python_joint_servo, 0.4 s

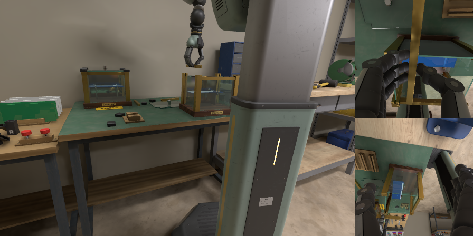R joints 123 64 -121 123 -72 26 -61, 405 -262 1089, -14 27 -95, -87 -50 -2, 126, tips 0 -76 145, 23 74 147, 0 74 147, -23 74 147. L joints 111 31 -115 128 -69 6 -75, 405 129 1031, 1 2 -100, 18 -98 -2, 7, tips 0 11 142, 23 -14 146, 0 -14 145, -23 -14 145. Torso joints 825. Base. Camera -596 359 1027, 95 -14 -29, -14 -99 3
right.servo_j([2.147, 1.118, -2.115, 2.151, -1.254, 0.455, -1.058])
right.gripper.move(0.126)
right.move_thumb(0.000, -0.076, 0.145)
right.move_index(0.023, 0.074, 0.147)
right.move_middle(0.000, 0.074, 0.147)
right.move_ring(-0.023, 0.074, 0.147)
left.servo_j([1.942, 0.534, -2.001, 2.230, -1.212, 0.097, -1.311])
left.gripper.move(0.007)
left.move_thumb(0.000, 0.011, 0.142)
left.move_index(0.023, -0.014, 0.146)
left.move_middle(0.000, -0.014, 0.145)
left.move_ring(-0.023, -0.014, 0.145)
torso.move(0.825)
base.move(0.000, 0.000, 0.000)

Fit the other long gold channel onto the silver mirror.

right.servo_j([2.145, 1.119, -2.117, 2.151, -1.251, 0.452, -1.059])
right.move_thumb(0.000, -0.075, 0.146)
left.servo_j([1.959, 0.442, -2.016, 2.200, -1.188, 0.105, -1.837])
left.gripper.move(0.000)
left.move_thumb(0.000, -0.005, 0.134)
left.move_index(0.023, -0.002, 0.141)
left.move_middle(0.000, -0.003, 0.141)
left.move_ring(-0.023, -0.004, 0.141)
torso.move(0.826)
base.move(0.000, 0.000, -0.001)
